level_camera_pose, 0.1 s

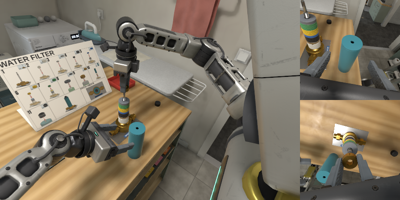R -53 349 499, 0 100 0, 19 0 98, 30. L -41 421 321, 64 50 59, 68 0 -73, 84. Base. Camera 584, 8 63 78, 99 -13 0
R487587375500600500519500598030 L490605330564550559568500427084 B500500500

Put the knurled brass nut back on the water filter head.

R487588375500600500516500599000
